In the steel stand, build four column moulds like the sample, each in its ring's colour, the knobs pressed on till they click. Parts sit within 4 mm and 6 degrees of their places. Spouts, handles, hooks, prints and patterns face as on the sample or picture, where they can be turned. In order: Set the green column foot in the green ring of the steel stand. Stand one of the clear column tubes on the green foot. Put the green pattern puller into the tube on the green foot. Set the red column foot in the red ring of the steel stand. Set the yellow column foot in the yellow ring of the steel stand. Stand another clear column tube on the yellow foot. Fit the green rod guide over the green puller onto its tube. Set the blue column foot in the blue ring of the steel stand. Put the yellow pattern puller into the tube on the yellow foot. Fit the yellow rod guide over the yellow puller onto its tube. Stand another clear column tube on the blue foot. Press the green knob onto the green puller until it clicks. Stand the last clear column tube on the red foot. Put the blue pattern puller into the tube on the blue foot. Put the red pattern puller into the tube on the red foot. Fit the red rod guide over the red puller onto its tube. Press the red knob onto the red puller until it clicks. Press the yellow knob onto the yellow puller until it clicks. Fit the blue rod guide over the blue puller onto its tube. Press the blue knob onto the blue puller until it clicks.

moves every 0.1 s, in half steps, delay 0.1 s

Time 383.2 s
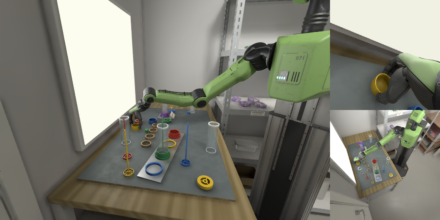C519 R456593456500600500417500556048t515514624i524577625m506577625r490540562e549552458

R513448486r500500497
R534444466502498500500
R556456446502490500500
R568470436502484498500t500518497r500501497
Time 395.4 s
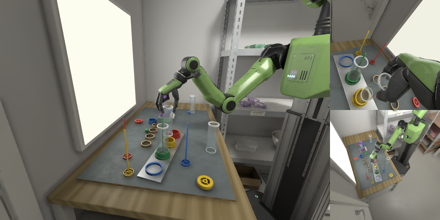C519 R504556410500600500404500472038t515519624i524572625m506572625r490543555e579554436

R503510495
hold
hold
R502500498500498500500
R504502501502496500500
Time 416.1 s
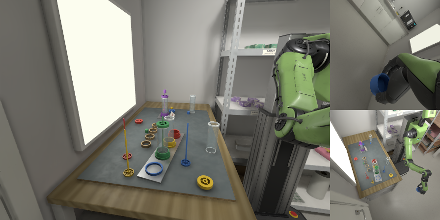C519 R568548257471596505479499402048t516515624i524578626m506577625r490543556e593542338

B500500531
B500500523
R500500502 B500500515
R498500502 B500500508
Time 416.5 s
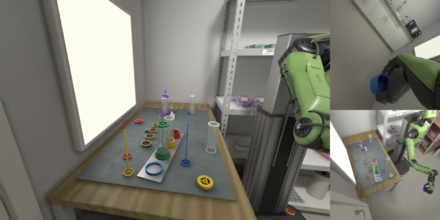C519 R581548250471596503486499401048t516515624i524578626m506577625r490543556e599542333

B502501502
B510500500
B520500499
B530500498
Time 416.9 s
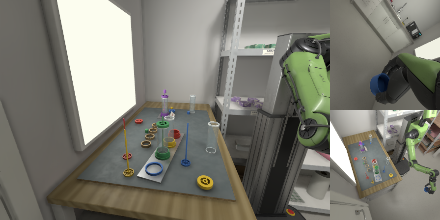C519 R582547246471596503487499401048t516515624i524578626m506577625r490543556e600542328

B539500497
B548500496
B554500497
B559500498
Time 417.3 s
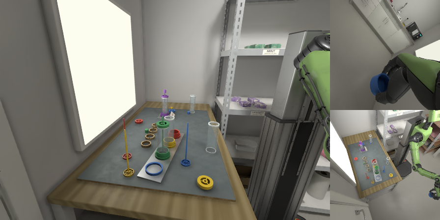C519 R582548226471596503487499401048t516515624i524578626m506577625r490543556e601542308

B564500498
B566500498
Rt500518497 B567500499
B566500499
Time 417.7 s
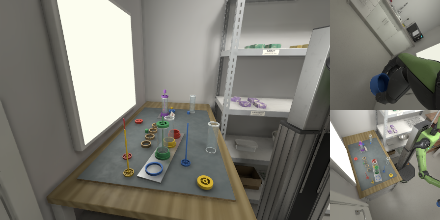C519 R583548197471596503487499401048t516515624i524578626m506577625r490543556e601542279

B564500499
B560500499
B555500499
B548500499
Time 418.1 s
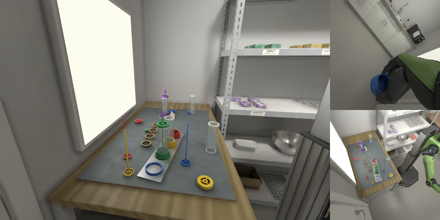C519 R583548170471596503487499401048t515515624i524577626m506577625r490543556e602542252

B540500500
B532500500
B522500500
B512500500
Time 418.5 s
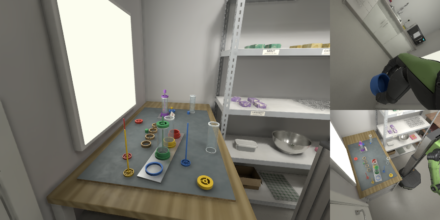C519 R584548155471596504487500401048t515515624i524577626m506577625r490543556e602542238

B504500499
B500500495
B499500488
B500500480
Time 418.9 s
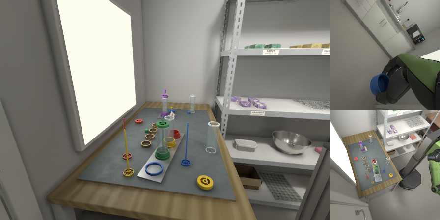C519 R580548157471596504484499401048t515514624i524577626m506577625r490543556e601542239

R498500500 B500500471
B500500464
B500500457
R500498502 B500500450
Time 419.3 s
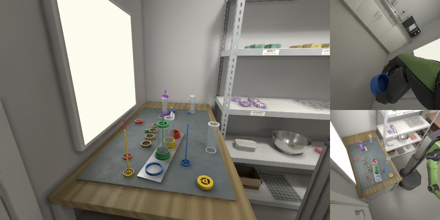C519 R563548167471596507474499403048t515514624i524577626m506577625r490543556e592542247

R500500500500502500500 B500500444
B500500438
R500500502500500500500 B500500433
B500500429
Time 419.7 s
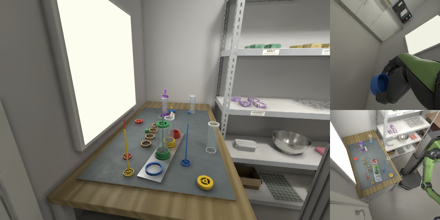C519 R535548191473596512456499410048t515514624i524577626m506577625r490543556e579542263

B501500426
B501500423
R500500500 B500500421
B500500419
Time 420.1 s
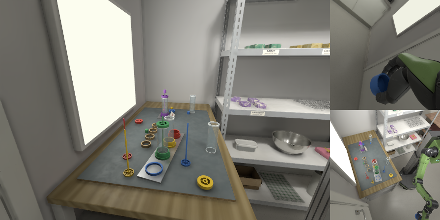C519 R508548226477596518436499423048t515514624i524577626m506577625r490543556e568542286

B500500417
R500498502 B500500417
B500500419
B500500420
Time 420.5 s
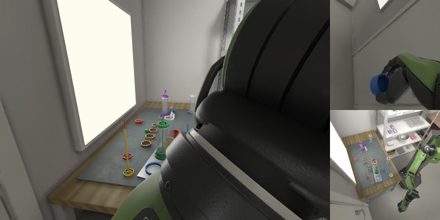C519 R489548270482596524419499441048t515514624i524577626m506577625r490543556e562542313

B500500421
B501500424
B501500429
R500500498 B500500433
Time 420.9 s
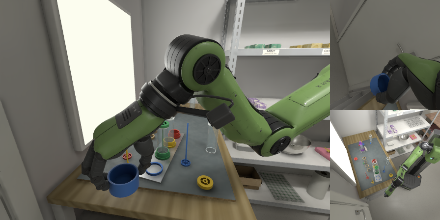C519 R482548313488596527408499462048t515514624i524577626m506577625r490543556e562542339

B500500438
B500500443
B500500449
R500500498 B500500456
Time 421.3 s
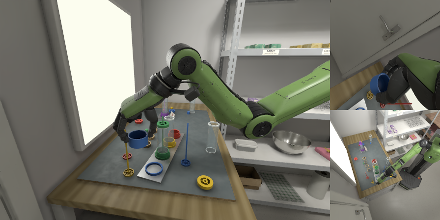C519 R483548347493596528402499479048t515514624i524577626m506577625r490543556e567542358

B500500462
B500500469
B500500477
B500500485
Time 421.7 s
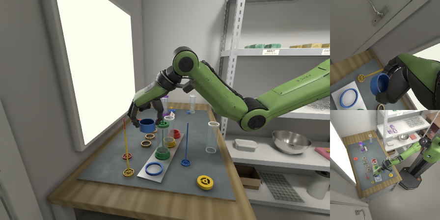C519 R487548365496596529401499488048t515514624i524577626m506577625r490543556e571542368

R499500496 B500500492
hold
hold
hold
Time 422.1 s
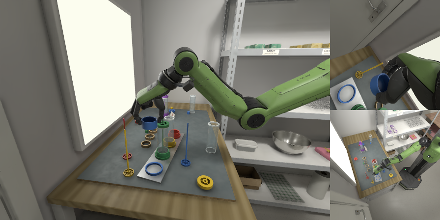C519 R487548367496596529401499490048t515514624i524577626m506577625r490543556e572542369

hold
R524522521500508498500
R545546538503516496500
R541564529
R521572506
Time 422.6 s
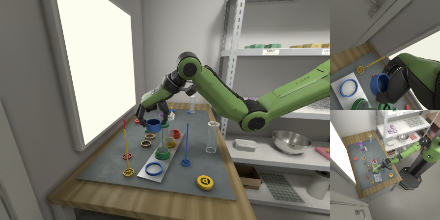C519 R493554372500595530400501496048t515514624i524577626m506577625r490543556e578549374

R494572478498494500500
R476572458498486500500
R477578461498486500500
R485584474500488500500
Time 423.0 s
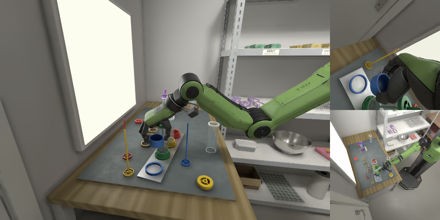C519 R492571367498596529400501490048t515514624i524577626m506577625r490543556e582554370

R492580488500492502500
R497570495500496502500
R499540496
R500512498
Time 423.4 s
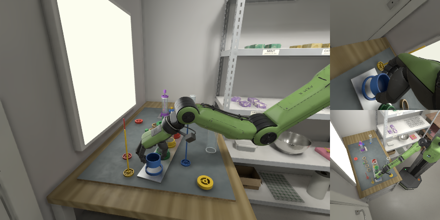C519 R490587365496596528401501485048t515514624i524577626m506577625r490543556e585558369

R500500498500500500500
hold
R500498500
R502498502
R503500505500502502500
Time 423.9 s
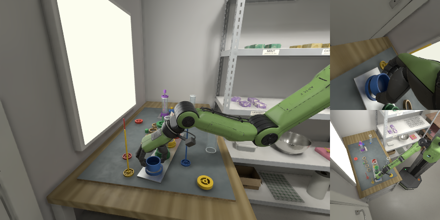C519 R490588364496596528401501485048t515514624i524577626m506577625r490543556e585558369

hold
R502502500
R500508500
R500514500
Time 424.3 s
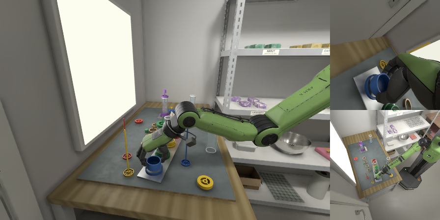C519 R490588365496596528401500486048t515514624i524577626m506577625r490543556e586559369

R502516500
R502516498
R500510498
hold
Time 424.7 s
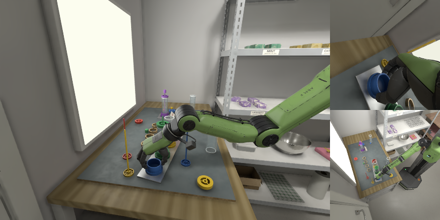C519 R491591365496596528401500486048t515514624i524577626m506577625r490543556e587559369

hold
hold
hold
R500502502
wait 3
Rt500509499i500496499m500495499
Rt500500501i500499500m500499500
Rt500499500i500502500m500502500
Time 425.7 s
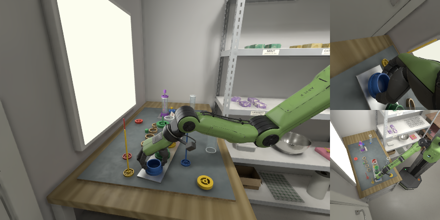C519 R490591365496596528401500486048t515514624i524578625m506577625r490543556e587559369

Rt500498500i500503500m500503500
Rt500497500i500504500m500504500
Rt500493500i500507500m500507500r500499502
Rt500495500r500499505
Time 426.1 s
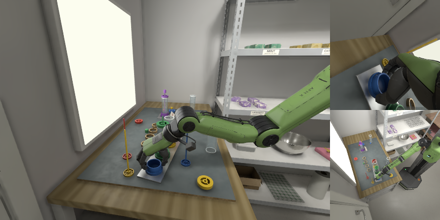C519 R491592365496596528401500486055t515511625i524581626m506581625r490543556e587559370

Rt500498500r500497506
Rr500498506
Rr500499505
R500488498
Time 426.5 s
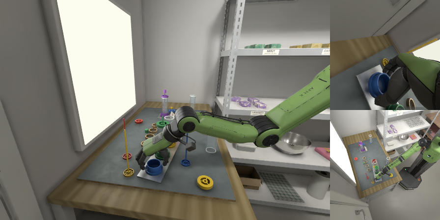C519 R490592365496596528401500486064t515507625i524586626m507586625r490540563e587559370

R500466498r500500502
R500462500500502500500r500500501
R500480500
hold
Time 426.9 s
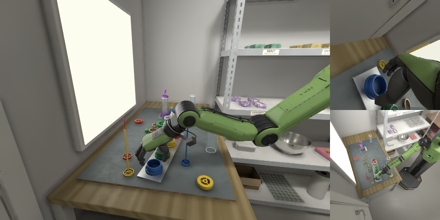C519 R491586365496596528401500487063t515507625i524586626m506586625r490540566e585558370

R500500500
hold
R500488500505492503500t500507500i499492500m500492500
R498470498515480507500t500511500i499489500m500488500
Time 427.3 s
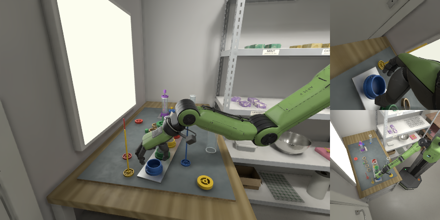C519 R490585365495595530401499484061t515508625i524585626m506584625r490540566e585558370

R495460497518474512500i500489500m500488500
R493458494520472514500t500510500i500495500m500495500
R491462494521472515500t500503500i500494500m500496500
R489466496521474517500t500503500i500496500
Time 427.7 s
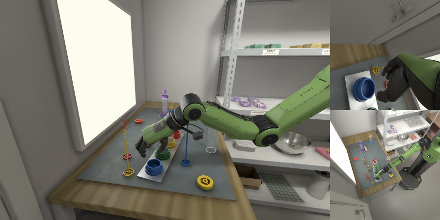C519 R488576365478588541407494464038t515520625i524574626m506573625r490540566e587559370

R489468496523474517500
R489468496523474517500t501508498i500496499m500495499r500500499
R489472496523476519500t500502500i500500499m500499500r500500501
R489474496523478519500
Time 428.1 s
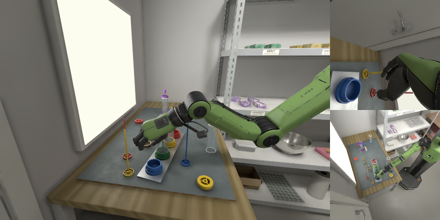C519 R485568364458576550417490445029t515525624i524569625m506569625r490540565e589561371

R489474496525478519500i500502500r500500501
R489474496525478519500m500501500
R489476496527480520500
R486476497527482520500
